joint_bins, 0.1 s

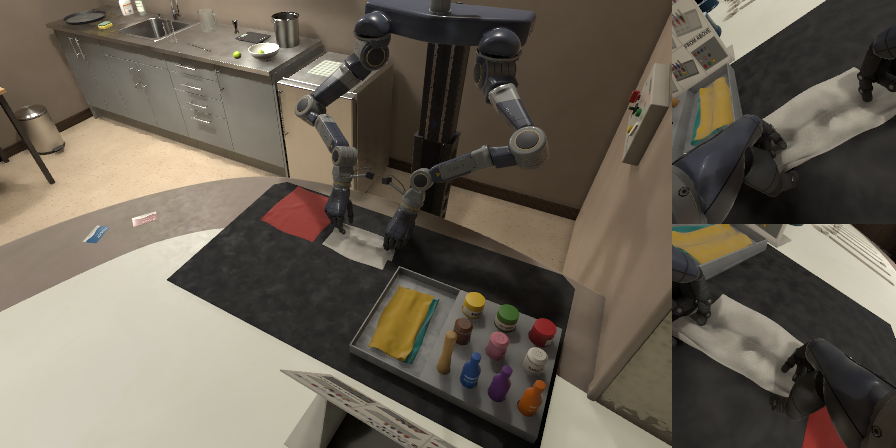R joints 46 48 -101 91 27 -57 62, 486 -90 18, -12 18 -98, 99 1 -12, 23, tips 15 21 124, 15 74 125, 6 44 74, -10 40 66, -21 39 59. L joints 34 70 -118 89 35 -47 88, 488 76 18, -13 -17 -98, -99 1 13, 22, tips 15 -20 124, 15 -73 125, 7 -43 74, -10 -40 66, -22 -39 59. Torso joints 790. Base. Camera 1401 453 989, -62 -40 -67, -51 86 -4

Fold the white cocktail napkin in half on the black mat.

129 127 127 130 127 127 129 58 128 128 128 128 128 128 128 128 128 128 128 128 128 128 128 129 127 128 130 126 127 129 60 128 128 128 128 128 128 128 128 128 128 128 128 128 128 128 128 128 128 128
